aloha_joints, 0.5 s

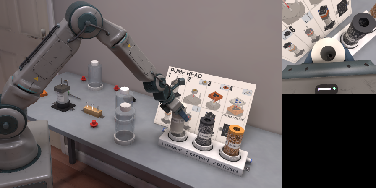R joints -2 35 1 104 -34 -1 32, 716 39 949, 66 5 -75, 8 -100 1, 56. Torso joints 518. Base. Camera 200 -775 1497, 33 84 -44, 94 -34 6
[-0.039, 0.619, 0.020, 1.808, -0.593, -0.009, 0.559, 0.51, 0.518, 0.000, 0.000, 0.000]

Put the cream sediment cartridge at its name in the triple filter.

[-0.041, 0.655, 0.017, 1.773, -0.591, -0.010, 0.557, 0.42, 0.518, 0.000, 0.000, 0.000]
